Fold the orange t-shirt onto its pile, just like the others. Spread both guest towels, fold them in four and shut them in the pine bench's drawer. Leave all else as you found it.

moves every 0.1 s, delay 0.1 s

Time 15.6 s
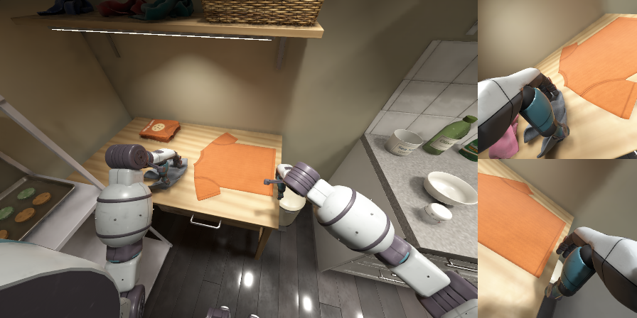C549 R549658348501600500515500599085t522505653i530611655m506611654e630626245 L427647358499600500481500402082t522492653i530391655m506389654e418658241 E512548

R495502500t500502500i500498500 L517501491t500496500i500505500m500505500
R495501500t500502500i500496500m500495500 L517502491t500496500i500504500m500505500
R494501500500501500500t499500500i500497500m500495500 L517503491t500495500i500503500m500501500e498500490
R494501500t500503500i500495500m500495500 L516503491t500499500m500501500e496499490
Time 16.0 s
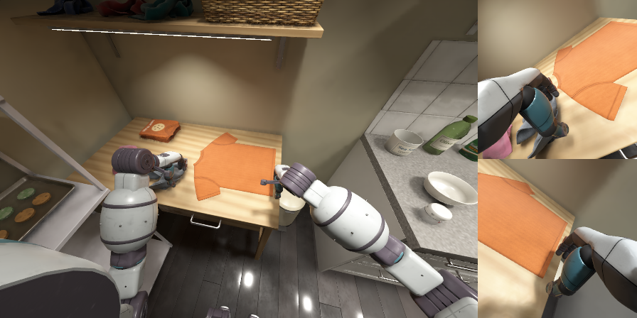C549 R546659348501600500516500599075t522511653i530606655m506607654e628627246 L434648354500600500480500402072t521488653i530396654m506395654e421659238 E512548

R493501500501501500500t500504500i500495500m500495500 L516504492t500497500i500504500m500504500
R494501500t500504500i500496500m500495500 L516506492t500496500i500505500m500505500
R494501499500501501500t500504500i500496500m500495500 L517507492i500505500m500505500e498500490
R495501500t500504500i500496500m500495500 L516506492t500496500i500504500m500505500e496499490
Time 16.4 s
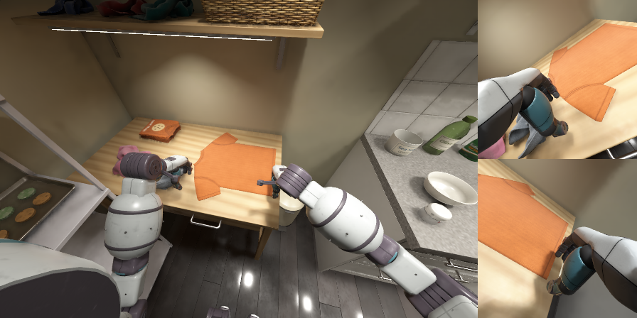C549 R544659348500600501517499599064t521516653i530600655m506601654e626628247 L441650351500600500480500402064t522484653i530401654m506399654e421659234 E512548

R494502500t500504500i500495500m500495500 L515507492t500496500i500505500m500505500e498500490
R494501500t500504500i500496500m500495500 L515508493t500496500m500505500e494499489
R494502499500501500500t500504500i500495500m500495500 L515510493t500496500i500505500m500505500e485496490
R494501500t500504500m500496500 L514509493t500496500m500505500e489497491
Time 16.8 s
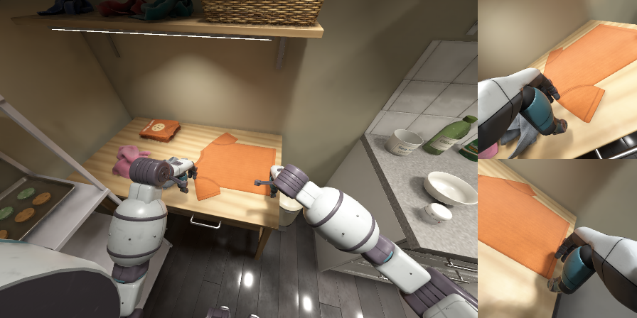C549 R542660348500600500518500598054t521520653i529594655m506594654e624630248 L447653348500600500480500402054t522480653i529406655m506405654e420659230 E512548

R493502499500501500500t500504500i500496500m500496500 L514510493t500496500i500504500m500505500
R494502500t500504500i500496500m500496500 L515510494t500496500i500504500m500504500
R495501500500501500500t500504500i500495500m500496500 L515510495t500496500i500504500m500504500
R495501500t500504500m500496500 L514511495t500496500i500504500m500504500
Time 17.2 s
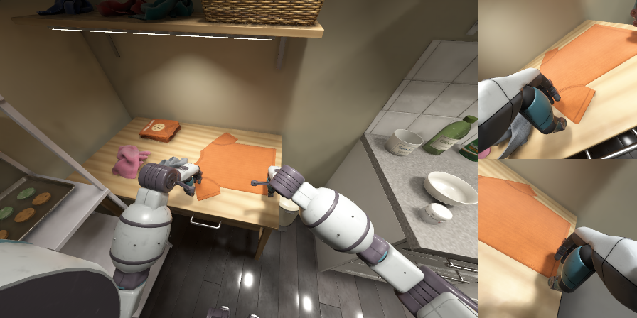C549 R539660347500600500519500598044t522525653i529589655m506589654e622631248 L453657345500600500480500402044t522475653i529411654m506411654e418658226 E512548

R494501499t500505500 L513511495t500496500
R496501500t500506499i500496499 L508507497t500498500m500501500
Rt500510498i500493499m500497499 L503503499t500493499i500505499m500502499
Rt499500500i501500500m499500500 L500500500t499499500i501500500m499500500
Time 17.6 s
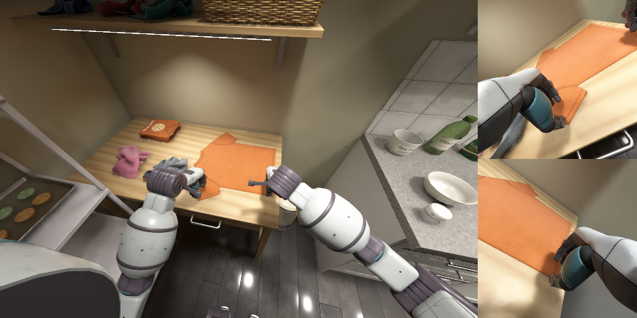C549 R537661347500600500520500598034t522531653i529584654m506586654e620632249 L457661344500600500480500402037t522471653i529414654m506414654e421659222 E512548

R500500500t500498501 L500500500t500499500i501500500
Rt500496501i500504501 Li500498501
R500503500 L500502501
R501508501e501499499 L501508501
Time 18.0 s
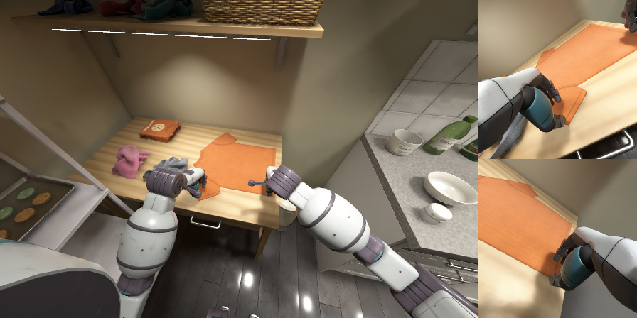C549 R537661347500600500520500598034t521531653i530585655m505586654e620632249 L457661344500600500480500402034t522469653i530415654m505414654e421659222 E512548

R501512501e501499498 L501512501501500500500
R502511501 L501512501e492497493
R501510500 L501510500e488497495
R501508501 L500508500
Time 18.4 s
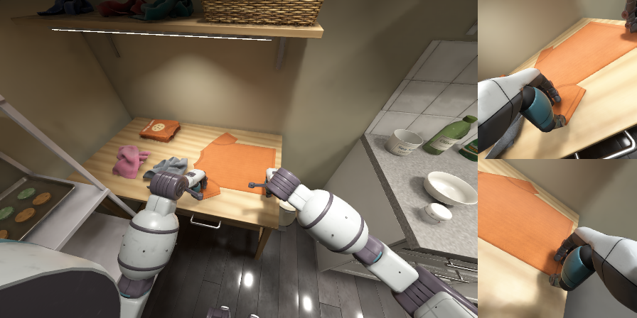C549 R538665348500600500520500598035t521530653i530586655m505586654e620632248 L458665344500600501480501402034t522469653i530415655m505414654e420659220 E512548

R500507501 L501507500501500499500
R500504501 L501505501
R500504500 L500504500
R500503500m501500500 L500503500
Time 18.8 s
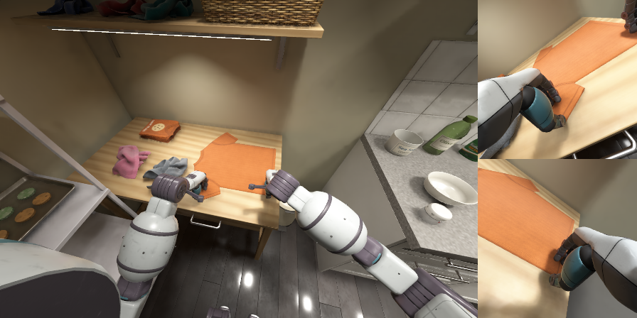C549 R538667348500600500520500598035t521530653i530586655m505586654e620633247 L458667344501600502480502402034t522469653i530415655m505414654e419658219 E512548

hold
L500502500
R500503500 Lt500501500
hold
Li500499499
Rt500502500i500498500m500499501 Lt500500501i500502499m500502500
Rm499500500 L500502501t500499500i500503500m501501500
R500503501t500507499i500495499m500499500 L500501502t500492498i500507499m501502499
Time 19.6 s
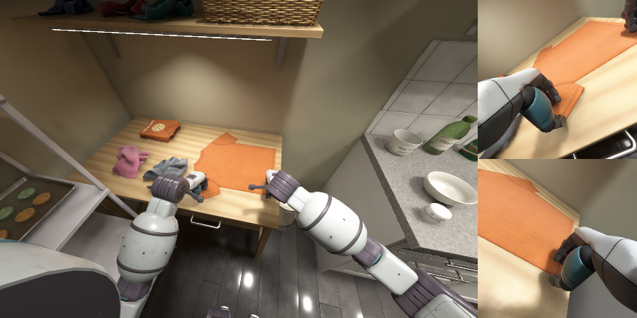C549 R538667348500600501520499598034t521530653i530585655m506585654e620633247 L458668344501600502480502402034t522469653i530414654m505414654e419658219 E512548

R500503502t500502500i500497500m500497500 L500502503t501483496i500512498m500505499
R501502503t500503499i500497499m500499500 L501501504t502475493i500516495m500508497
R501502502t501510497i500493498m500497499 L501500503t502479494i500514496m500508498
R501502502t500501500i500499500m500499500 L501500503t501486496i500511497m500507499
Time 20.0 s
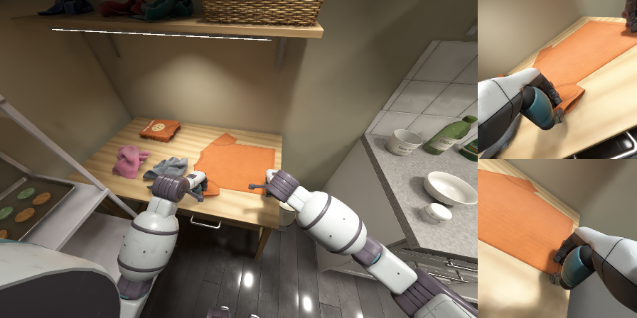C549 R538667349500600501520499598026t521535653i530581654m506582654e620633248 L458668345501600502480502402010t522454650i530427652m506420653e419658219 E512548

R500501502t500500501i500499501m500497501 Lm500505500
R500501502t499498502 L500500503t501490496i499510497m500505499
R501501503t500501501i500499501m500497501 L500500503t501489496i499511497m500504499
R501502503t500503501i500497501m500496501 L501500503m500504499
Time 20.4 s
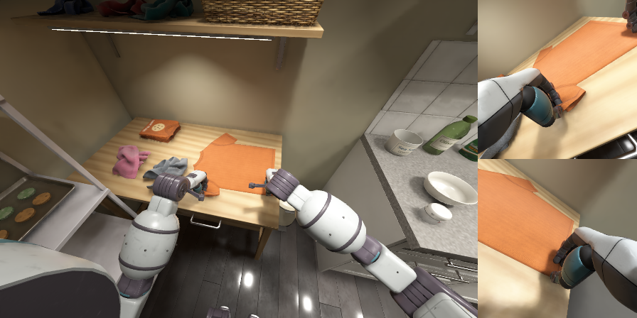C549 R538667350500600501520499598021t522537653i529578654m506579654e620633248 L458668346501600502480502402000t523448649i530430652m506427652e419658220 E512548

R501502503t500505500m500496500 L501500502t502488496i500512496
R501502502t500505500i500496500m500496500 L501500502t502486495i500513495m500503500
R501502502t500503499i500499500m500499500 L500500503t502485494i500514495
R500502502t501512497i500493498m500496499 L500500503t502484494i500515495m500502500
